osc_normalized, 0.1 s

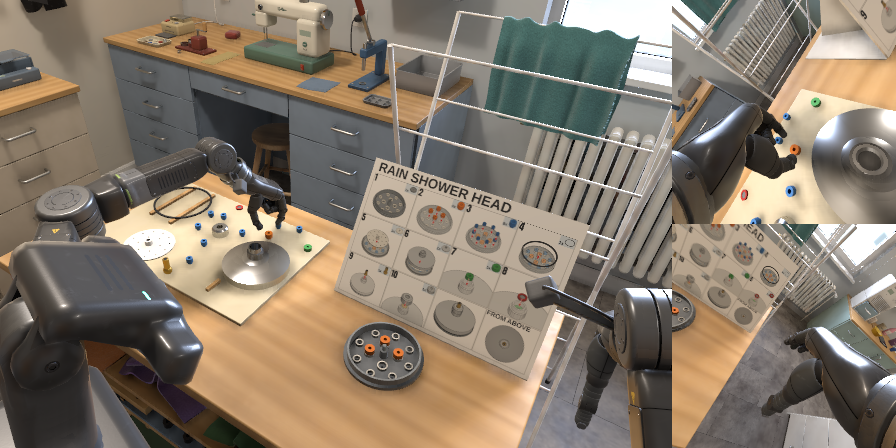R 557 -275 254, 0 0 -100, 97 24 0, 96, tips 15 -12 123, 21 106 124, 4 106 125, -13 107 122, -28 104 102. L 616 473 57, 0 0 -100, -96 28 0, 18, tips 15 -24 124, 15 -71 125, 6 -43 74, -10 -40 66, -21 -39 59. Base. Camera 61 -323 748, 57 58 -58, 73 -68 3

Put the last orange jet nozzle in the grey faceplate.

[0.000, 0.000, 0.000, 0.000, 0.000, 0.000, -1.00, 0.000, 0.000, 0.000, 0.000, 0.000, 0.000, 0.000, 0.000, 0.000, 0.000, 0.000, 0.000, 0.000, 0.000, 0.000, 0.003, 0.001, -0.003, 0.000, 0.000, 0.000, 0.64, 0.000, 0.000, 0.000, 0.000, 0.000, 0.000, 0.000, 0.000, 0.000, 0.000, 0.000, 0.000, 0.000, 0.000, 0.000, 0.000, 0.000, 0.000]
